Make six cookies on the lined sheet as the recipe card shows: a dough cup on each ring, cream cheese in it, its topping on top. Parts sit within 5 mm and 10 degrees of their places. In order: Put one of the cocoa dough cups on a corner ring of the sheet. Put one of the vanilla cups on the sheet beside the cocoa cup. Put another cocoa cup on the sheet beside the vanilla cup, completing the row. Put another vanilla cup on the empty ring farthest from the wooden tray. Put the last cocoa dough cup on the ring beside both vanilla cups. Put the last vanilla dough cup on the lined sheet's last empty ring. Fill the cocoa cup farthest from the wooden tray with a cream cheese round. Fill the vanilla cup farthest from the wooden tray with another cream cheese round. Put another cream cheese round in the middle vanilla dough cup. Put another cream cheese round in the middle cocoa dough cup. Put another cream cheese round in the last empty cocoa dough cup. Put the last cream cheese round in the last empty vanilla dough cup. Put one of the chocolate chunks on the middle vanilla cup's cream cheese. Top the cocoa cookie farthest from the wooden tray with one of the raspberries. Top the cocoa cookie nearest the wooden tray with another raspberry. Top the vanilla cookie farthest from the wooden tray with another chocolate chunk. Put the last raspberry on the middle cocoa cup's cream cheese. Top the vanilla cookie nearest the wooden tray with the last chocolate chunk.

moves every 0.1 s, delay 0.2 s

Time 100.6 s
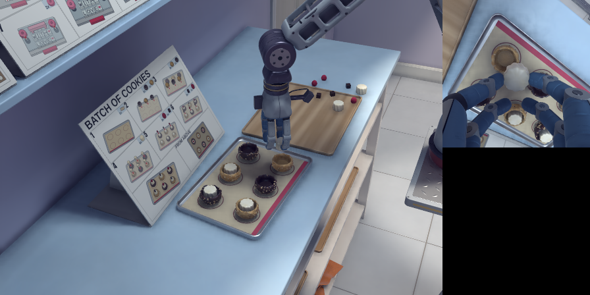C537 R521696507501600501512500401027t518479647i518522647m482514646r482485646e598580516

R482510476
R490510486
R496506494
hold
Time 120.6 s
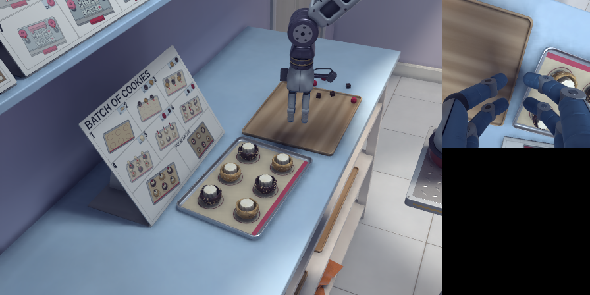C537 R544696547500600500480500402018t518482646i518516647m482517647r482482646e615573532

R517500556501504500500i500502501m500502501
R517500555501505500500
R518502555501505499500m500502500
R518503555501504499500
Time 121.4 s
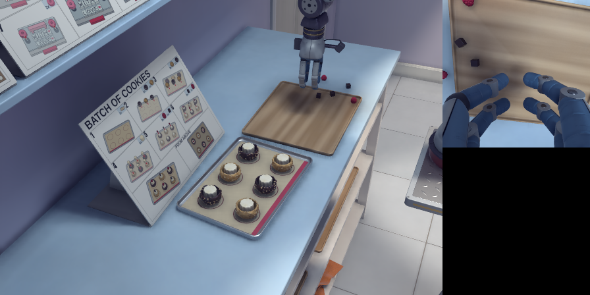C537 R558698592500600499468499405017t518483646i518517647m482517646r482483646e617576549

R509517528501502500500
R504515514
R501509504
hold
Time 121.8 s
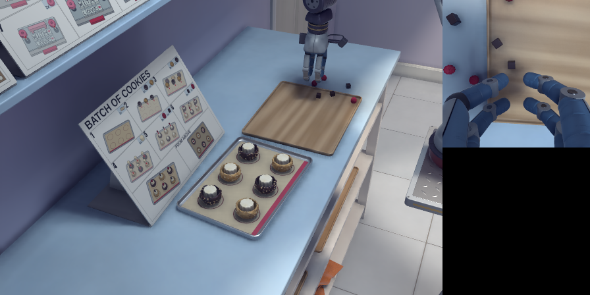C537 R563704607500600499465499406017t518483646i518517647m482517646r482483646e614579558

hold
hold
R501505499
R501511499
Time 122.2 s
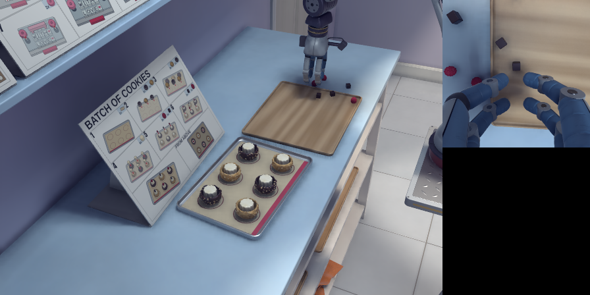C537 R563706607500600500465500406017t518483646i518517647m482517646r482483646e614579558

R501519499
R500524500
R500525500
R500520500500501500500
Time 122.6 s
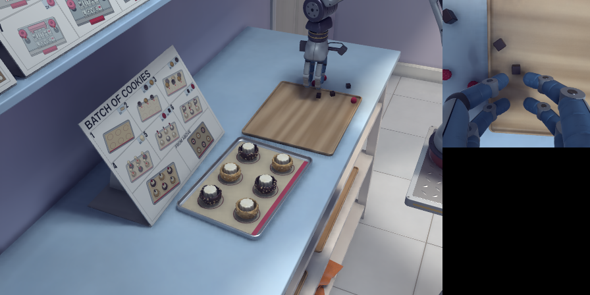C537 R563712607500600500465500406017t518483646i518517647m482517646r482483646e611582561

R500513500
R500508500t500501500i500497499m500499500r500501500
R500505500t500504500i500494499m500495500r500504500
R500503500t500504500i500495500
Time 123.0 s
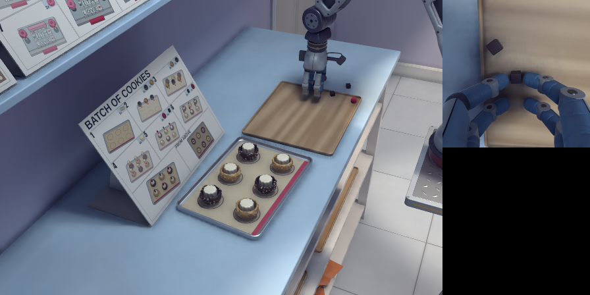C537 R563719607500600500464500407017t518484646i518516647m482517646r482484646e608584564

Rt500504500i500496500m500495500r500504500
Rt500499500i500501500m500495500r500504500
Rm500495500r500504500
R500500500m500495500r500504500
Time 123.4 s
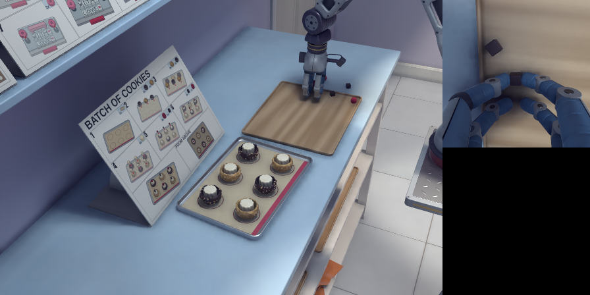C537 R563719607500600500464500407012t518486647i518514647m482511647r482488646e608585564

R500494500m500495500r500504500
R500486500m500496500r500504500
R499473498i500499500m500499500r500502500
R497463496t500505499i500494498m500494497r500505498
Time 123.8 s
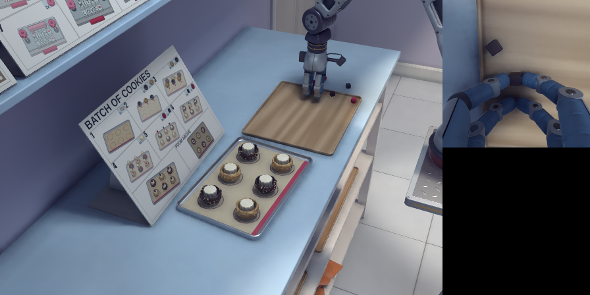C537 R563717607500600500464500407014t518485647i518515647m482506647r482492647e609583563

R492454489500501500500t500502500i500498500m500498500r500502500
R486454481m500498499r500502499
R478462470500502500500t500504498i500494498m500493497r500507497
R471474463500502500500i500492497m500492496
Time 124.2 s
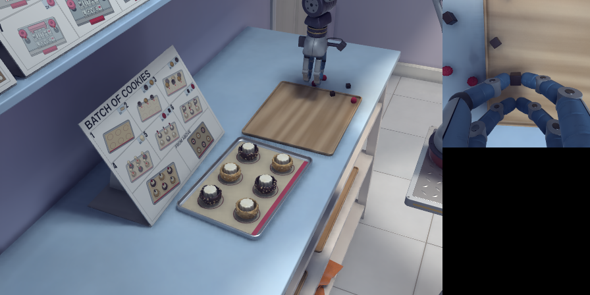C537 R560700603500600500463500407012t518486647i518514647m482506647r482492647e616577554

R468486458499503500500t500505498i500492497m500492497r500508497
R466494456m500492497
R466499456499502500500
R466500455500502500500
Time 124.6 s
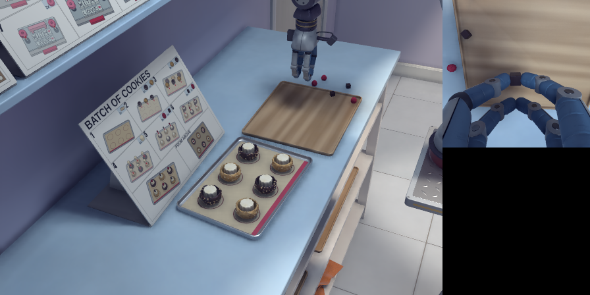C537 R548693587500600500460500408010t518487646i518513646m482505647r482493647e614575545

R466500455500503500500
R465500455499503500500
R465500456
R466500455499502501500
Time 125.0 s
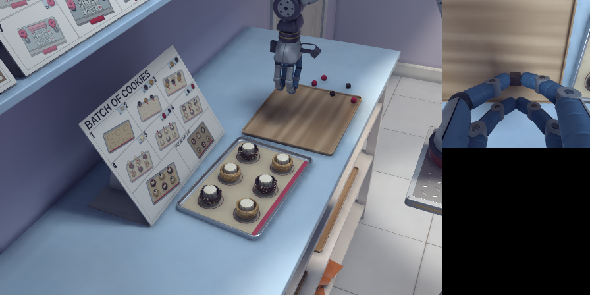C537 R534693569500600501457501410010t518487646i518513646m482505647r482493647e607577539

R466500455500502501500
R466500455500503500500
R466500455499503500500
R466500455
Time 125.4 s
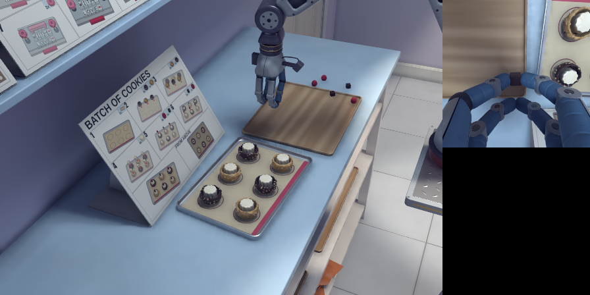C537 R521693551500600501454501411010t518487646i518513646m482505647r482493647e599580533

R466500456499502501500
R465502455500502500500
R466503455500502500500
R466505456500502501500
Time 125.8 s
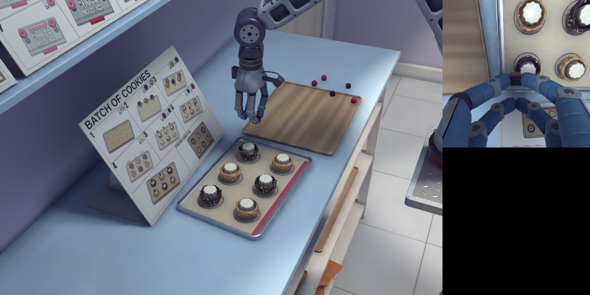C537 R507693532500600500451500413010t518487646i518513646m482505647r482493647e590585527

R469506460499502501500
R473509464
R481510475499501500500
R490510486
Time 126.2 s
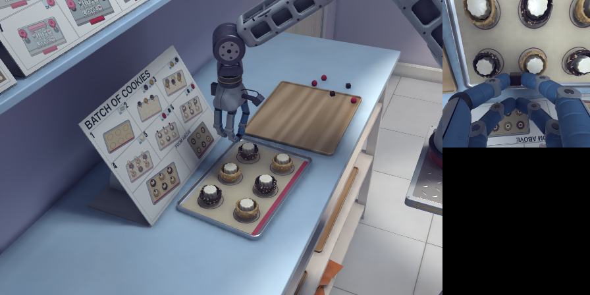C537 R494695516500600500449500414010t518487646i518513646m482505647r482493647e580593520

R496507495
R499503499500500501500
hold
hold
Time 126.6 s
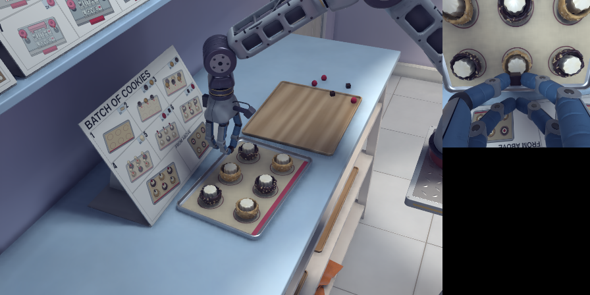C537 R491698512500600500449500414010t518487646i518513646m482505647r482493647e577595518

hold
R499507499
R499516499
R499524499
R500525500500501500500t500503499i500495498m500494498r500506498
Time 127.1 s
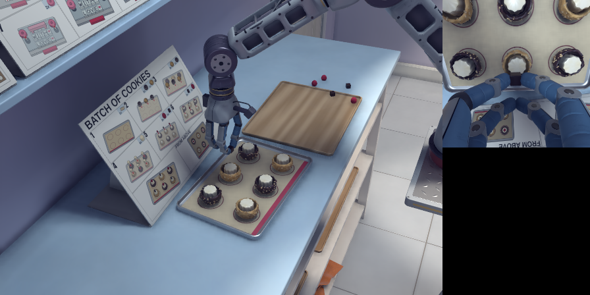C537 R491700512500600500449500414010t518487646i518513646m482505647r482493647e576596518

R499521500t500501499i500498499m500498499r500502499
R500514500t500499500i500501500m500501500r500499500
R500507500
R500503500t500499500i500501500m500501500r500499500
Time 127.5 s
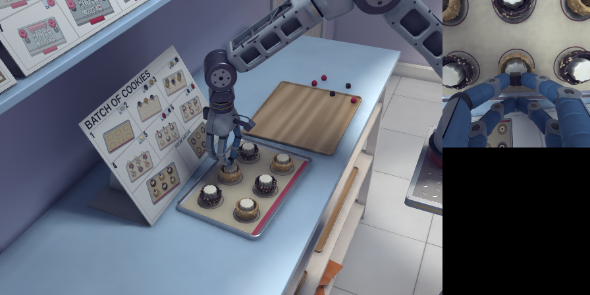C537 R491709512500600500448500415011t518486646i518513646m482506647r482492647e573599518

Rt500499500i500501500
Rt500497500i500503500m500503500r500497500
Rt500496500i500504500m500504500r500496500
R500499500t500498500i500502500m500507500r500493500
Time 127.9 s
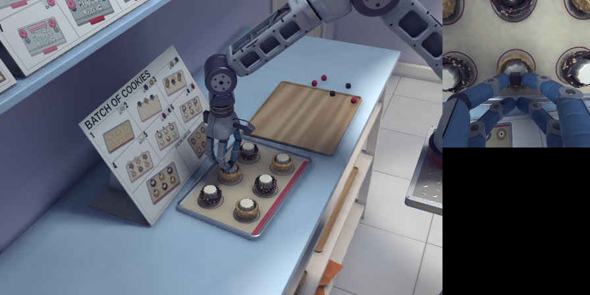C537 R491710512500600500448500415014t518484646i518515647m482507647r482491647e573600518

R500494500m500508500r500494500
R501487501
R504477506t500499500i500501500m500506500r500496500
R509471514
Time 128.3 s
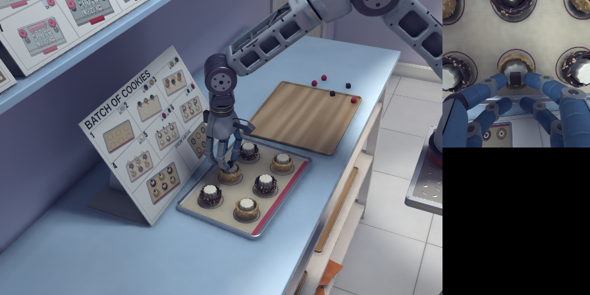C537 R491709512500600500448500415020t518482646i518517647m482514647r482485647e574599518

R518473527
R525481538500499500500i500501500
R529489545
R531495547t500501500
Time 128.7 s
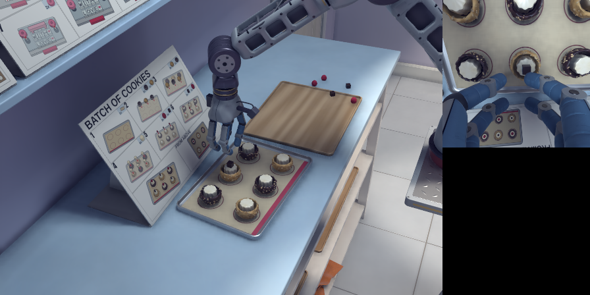C537 R496699519500600500448500415021t518481646i518518647m482519647r482482647e582591522

R532499547
R531500548500499499500
R531500547
R531500548
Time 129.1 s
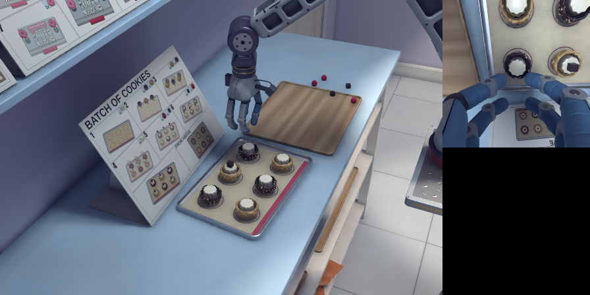C537 R508696538499600499449499414021t518482646i518519647m482519647r482481647e591585530

R532500547501499500500
R531500548
R531500547
R531500547
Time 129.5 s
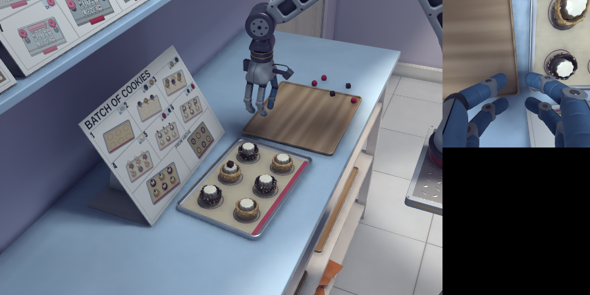C537 R521697558499600499450499413021t518482646i518519647m482519647r482481647e599581538

R531500547501499499500
R531500548
R531500548
R531500547
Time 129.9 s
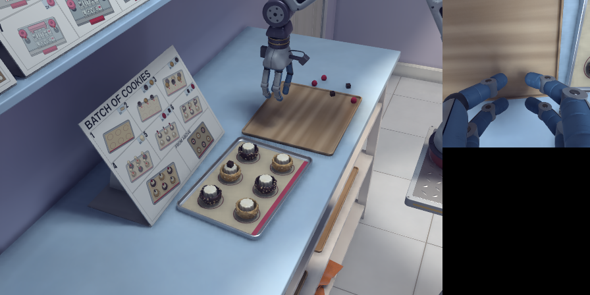C537 R534697577500600500451500413021t518482646i518519647m482519647r482481647e605579545

R531500547500499500500
R532500547
R532500548
R531501547
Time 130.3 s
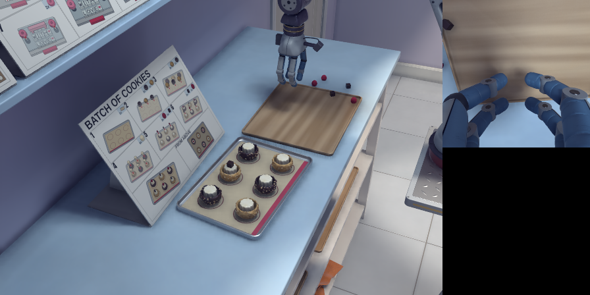C537 R546696596500600499452499413021t518482646i518519647m482519647r482481647e610579552

R531502547501499499500
R531503547
R531506547
R530509546
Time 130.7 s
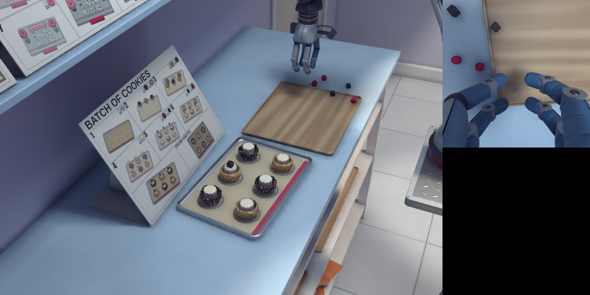C537 R559697615500600499452499412021t518482646i518519647m482519647r482481647e614581561

R527515541
R522519535501499500500
R514519522
R507515511
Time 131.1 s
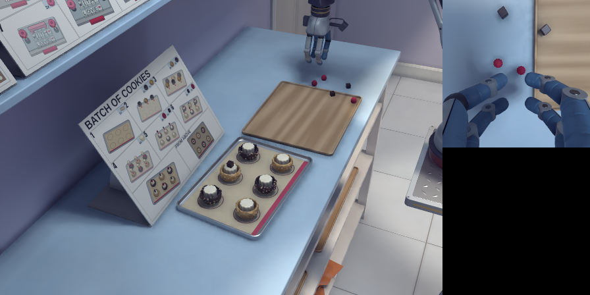C537 R570702633500600499453499412021t518482646i518519647m482519647r482481647e616585571

R502509503
hold
hold
hold
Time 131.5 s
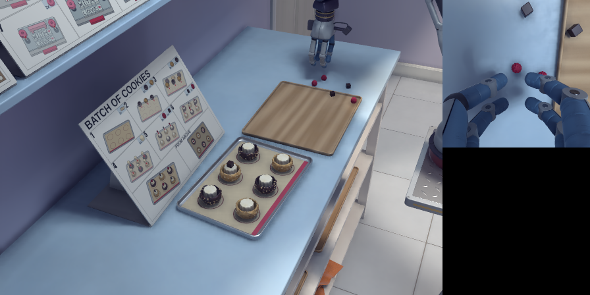C537 R573707637500600500453500412021t518482646i518519647m482519647r482481647e616587574

R499505499
R499511499
R499519499
R499524500
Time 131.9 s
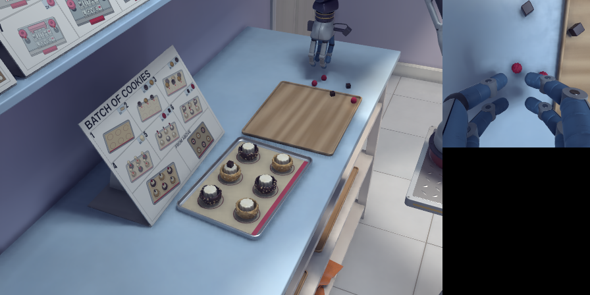C537 R573709637500600500453500412021t518482646i518519647m482519647r482481647e615587575

R499525500
R500520500
R500514500
R500509500t500501500i500498500m500497499r500503499
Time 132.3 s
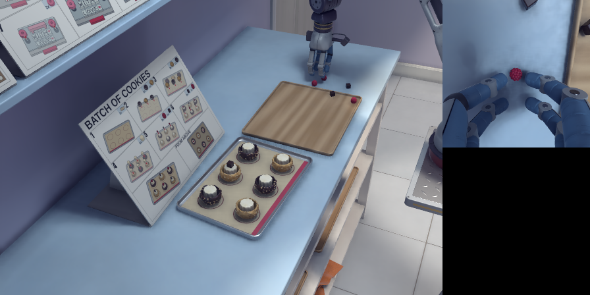C537 R573718637500600500453500412021t518482646i518519647m482519647r482481647e612591579

R500505500t500505500i500495500m500494499r500506499
R500502500i500495500r500506500
Rt500505500i500495500m500495500r500505500
Rt500499500i500500499m500496500r500505500
